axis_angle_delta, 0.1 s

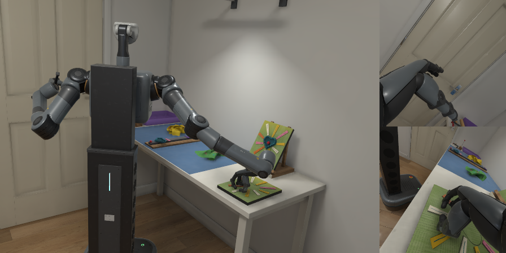R -121 -602 14, -10 15 -98, 87 49 -2, 6, tips 18 32 107, 26 64 108, 6 45 66, -13 42 59. L 365 423 380, 91 -40 -12, -41 -90 -11, 96, tips 17 13 122, 29 -106 123, 6 -107 125, -18 -107 121. Camera -1473 -352 683, 96 0 -27, 3 -100 8

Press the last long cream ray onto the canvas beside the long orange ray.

right position: -0.1 0.0 0.4; rotation: 0.85 0.30 -0.44 0.1; gripper: 1.2; thumb: -0.1 -0.4 0.2; index: 0.0 0.3 0.1; middle: 0.0 0.0 0.0; ring: 0.0 0.0 0.0
left position: 0.0 -0.1 0.1; rotation: 0.54 -0.11 -0.83 0.1
